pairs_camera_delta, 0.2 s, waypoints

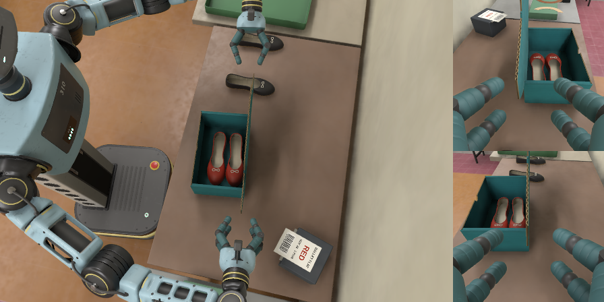R 35 191 925, 10 -64 76, 99 7 -7, 46, tips 19 -31 131, 19 31 131, -19 31 131, -19 -31 131. L 68 -270 1083, -4 98 18, -100 -5 8, 46, tips 19 31 131, 19 -31 131, -19 -31 131, -19 32 131. Base. Camera 1158, -4 -34 -94

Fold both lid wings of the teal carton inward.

R: position x=+0 y=+0 z=+0 rotation rx=+0.1 ry=+0.0 rz=-0.1 grip=+1 thumb thumb_x=+0 thumb_y=+0 thumb_z=+0 index index_x=+0 index_y=+1 index_z=+0 middle middle_x=+0 middle_y=+1 middle_z=+0 ring ring_x=+0 ring_y=-1 ring_z=+0 | L: position x=+11 y=+0 z=+6 rotation rx=+0.2 ry=-0.6 rz=+0.6 grip=+1 thumb thumb_x=+0 thumb_y=+0 thumb_z=+0 index index_x=+0 index_y=+0 index_z=+1 middle middle_x=+0 middle_y=-1 middle_z=+0 ring ring_x=+0 ring_y=+0 ring_z=+0 | base forward=+0 left=+0 turn_left=+0.0
